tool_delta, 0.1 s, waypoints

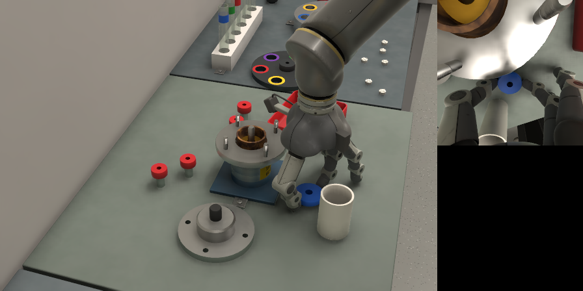R 141 688 771, 0 100 0, 75 0 67, 50, tips 0 -38 176, 30 95 176, 0 35 178, -30 94 176. Camera 711, -1 61 79, 100 2 0

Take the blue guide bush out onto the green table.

R501500500500500500504t500498500i500500500m500503500r500500500
